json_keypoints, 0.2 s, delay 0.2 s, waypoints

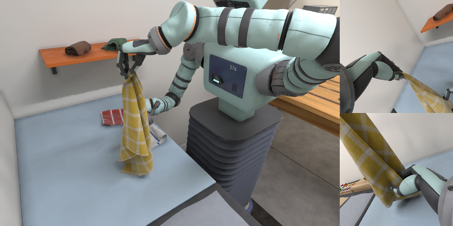R 485 -11 918, 19 93 -33, 98 -19 1, 0, tips 13 36 103, 17 47 104, 4 47 104. L 526 16 1209, 18 -29 -94, -79 53 -31, 0, tips 12 -33 106, 17 -42 105, 4 -40 106. Base. Camera 731 502 1414, -49 -69 -53, -82 57 3
{"right": {"points": [462.4, -122.7, 957.2, 474.8, -9.5, 917.9, 494.4, -13.3, 918.2], "thumb": [13.4, 36.2, 102.6], "index": [17.3, 47.1, 104.4], "middle": [3.7, 47.0, 103.7]}, "left": {"points": [505.0, 50.7, 1321.9, 518.4, 21.4, 1205.9, 534.2, 10.8, 1212.1], "thumb": [11.5, -33.2, 105.6], "index": [16.7, -41.7, 105.3], "middle": [3.7, -39.7, 106.0]}, "base": [0.0, 0.0, 0.000]}

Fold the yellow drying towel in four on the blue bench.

{"right": {"points": [461.7, -139.4, 1003.4, 478.8, -41.0, 936.0, 498.9, -45.8, 937.4], "thumb": [13.7, 42.0, 100.5], "index": [17.6, 42.1, 102.1], "middle": [3.7, 46.6, 103.7]}, "left": {"points": [504.2, 66.4, 1311.4, 521.0, 38.7, 1195.4, 537.1, 28.8, 1201.8], "thumb": [13.6, -49.3, 100.1], "index": [16.4, -32.2, 101.5], "middle": [4.1, -34.7, 102.9]}, "base": [0.8, 0.0, 0.000]}
